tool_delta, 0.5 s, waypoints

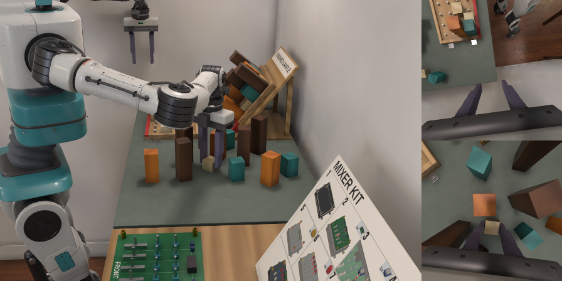R 4 649 1272, 0 100 0, 79 0 -61, 43. L -265 508 1867, 0 100 0, -100 0 -7, 58. Camera 675, 0 42 91, 100 -1 0

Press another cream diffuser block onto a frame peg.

R501500484500500500484 L500500500
